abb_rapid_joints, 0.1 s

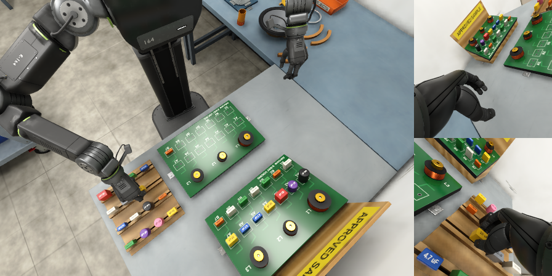R joints 33 73 -54 112 -134 47 -141, 486 -325 33, 0 0 -100, 99 14 0, 12, tips 13 28 104, 20 52 105, 5 52 105, -8 33 51, -17 33 46. L joints 112 102 -118 138 67 -55 28, 382 326 153, 0 0 -100, -97 25 0, 39, tips 12 -14 105, 20 -65 106, 5 -65 105, -8 -33 56, -18 -32 50. Torso joints 743. Base. Camera 658 -136 702, -32 15 -94, 48 88 -2
T_ROB_R: MoveAbsJ [33.5,73.0,-54.0,112.2,-133.5,46.9,-141.0], vmax, fine, tool0;
T_ROB_R: g_MoveTo 11.8;
T_ROB_R: Set_thumb [12.7,28.0,104.3];
T_ROB_R: Set_index [19.7,52.4,105.4];
T_ROB_R: Set_middle [5.2,52.4,105.3];
T_ROB_R: Set_ring [-8.3,33.4,51.3];
T_ROB_R: Set_little [-17.5,33.3,46.1];
T_ROB_L: MoveAbsJ [112.4,101.8,-117.9,137.7,66.6,-55.5,27.6], vmax, fine, tool0;
T_ROB_L: g_MoveTo 38.6;
T_ROB_L: Set_thumb [12.3,-13.7,104.8];
T_ROB_L: Set_index [20.1,-64.8,105.6];
T_ROB_L: Set_middle [5.4,-65.0,105.3];
T_ROB_L: Set_ring [-8.1,-33.4,55.6];
T_ROB_L: Set_little [-18.0,-32.4,49.8];
Set_torso [743.4];
Set_base [0.0,0.0,0.0];

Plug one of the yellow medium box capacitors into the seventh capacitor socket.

T_ROB_R: MoveAbsJ [35.1,69.3,-53.5,117.9,-137.8,55.2,-135.3], vmax, fine, tool0;
T_ROB_R: g_MoveTo 0.2;
T_ROB_R: Set_thumb [14.6,47.0,97.0];
T_ROB_R: Set_index [18.3,43.8,102.7];
T_ROB_R: Set_middle [5.2,43.9,101.8];
T_ROB_R: Set_ring [-8.4,33.6,50.4];
T_ROB_R: Set_little [-17.5,33.3,44.8];
T_ROB_L: MoveAbsJ [112.4,101.8,-117.9,137.7,66.7,-55.5,27.6], vmax, fine, tool0;
T_ROB_L: g_MoveTo 38.8;
T_ROB_L: Set_thumb [12.5,-13.8,104.9];
T_ROB_L: Set_index [20.2,-65.3,105.5];
T_ROB_L: Set_middle [5.3,-65.7,104.9];
T_ROB_L: Set_little [-17.8,-32.4,49.9];
Set_base [-0.1,0.0,0.0];
